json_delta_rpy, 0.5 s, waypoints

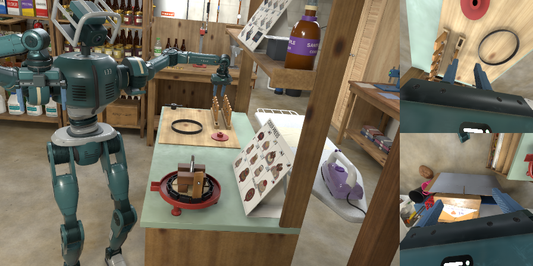R 372 -239 408, 0 0 -100, 26 97 0, 110. L 22 755 244, -19 7 -98, -33 -94 -1, 36. Base. Camera 1443 -400 798, -73 54 -41, 56 82 9

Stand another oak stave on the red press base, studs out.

{"right": {"position": {"x": -0.1, "y": 0.1, "z": 0.3}}, "left": {"position": {"x": -77.4, "y": 70.9, "z": -49.9}, "rotation": {"roll": 1.0, "pitch": 1.8, "yaw": -12.4}}, "base": {"forward": 0.1, "left": -0.1, "turn_left": 0.0}}
